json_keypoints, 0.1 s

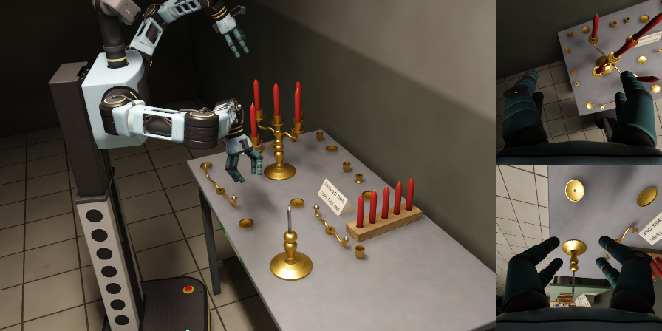R 428 -161 973, 19 -30 -93, 86 51 1, 54, tips 18 -35 131, 19 35 131, -19 35 131, -19 -34 131. L 462 320 1260, 45 10 -89, 0 -99 -11, 112, tips 19 66 131, 19 -66 131, -19 -66 131, -19 66 131. Base. Camera 366 -1599 1828, 4 87 -50, 99 -9 -7
{"right": {"points": [404.7, -124.3, 1084.9, 395.9, -179.5, 972.4, 459.8, -141.7, 973.3], "thumb": [18.3, -35.0, 130.6], "index": [18.6, 35.4, 131.1], "middle": [-18.6, 34.6, 131.2], "ring": [-18.6, -34.5, 130.9]}, "left": {"points": [407.6, 308.0, 1366.3, 462.0, 254.5, 1252.7, 462.0, 385.4, 1267.5], "thumb": [18.6, 66.1, 131.1], "index": [18.6, -66.1, 131.0], "middle": [-18.6, -66.1, 131.0], "ring": [-18.6, 66.1, 131.0]}, "base": [0.0, 0.0, 0.000]}

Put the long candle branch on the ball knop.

{"right": {"points": [383.7, -65.9, 1061.4, 367.7, -111.0, 945.4, 432.5, -75.7, 946.2], "thumb": [18.3, -34.9, 130.6], "index": [18.6, 35.5, 131.1], "middle": [-18.6, 35.0, 131.6], "ring": [-18.6, -34.1, 131.3]}, "left": {"points": [407.5, 308.0, 1366.5, 462.0, 254.4, 1253.0, 462.1, 385.3, 1267.6]}, "base": [0.1, 0.0, 0.000]}
